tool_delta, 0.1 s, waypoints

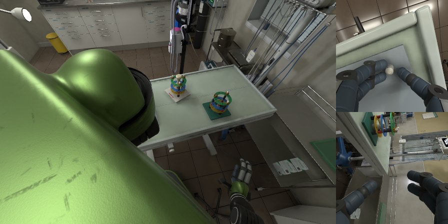R 342 614 103, 46 17 87, 8 -99 15, 49, tips 0 -34 145, 12 33 146, -12 33 146. L -448 784 732, 0 100 -4, 19 4 98, 16, tips 0 17 145, 12 -16 147, -12 -16 146. Base. Head 52 57. Camera 812, 0 84 55, 100 0 0

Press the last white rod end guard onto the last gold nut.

R500500500501498500500t500500500i500499500m500499500 L500500501500501500499t500498500i500503500m500502500 B500500500 E495501
